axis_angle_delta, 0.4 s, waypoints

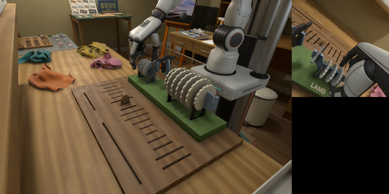R 520 -69 117, -1 0 -100, 100 1 -1, 50, tips 22 17 177, 21 115 178, 9 62 98, -14 58 88, -31 56 80. Camera 912 583 405, -45 -72 -52, -86 52 3

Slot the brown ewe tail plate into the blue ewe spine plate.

position: -0.1 0.0 0.9; rotation: 0.21 -0.35 0.91 0.6; gripper: 5.0; thumb: 0.0 0.0 0.0; index: 0.0 0.0 0.0; middle: -0.1 0.0 0.7; ring: 0.0 0.0 0.4; little: 0.1 0.0 0.2
